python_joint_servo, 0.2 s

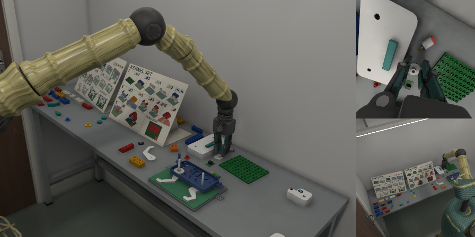R joints 122 33 -12 72 -9 -45 -17, 769 -693 34, 0 0 -100, -19 -98 0, 27. Torso joints 632. Base. Camera -466 -1082 781, 81 40 -43, 45 -89 3
arm.servo_j([2.137, 0.584, -0.212, 1.260, -0.158, -0.790, -0.300])
arm.gripper.move(0.027)
torso.move(0.632)
base.move(0.000, 0.000, 0.000)

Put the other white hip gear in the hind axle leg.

arm.servo_j([2.123, 0.584, -0.208, 1.260, -0.157, -0.774, -0.299])
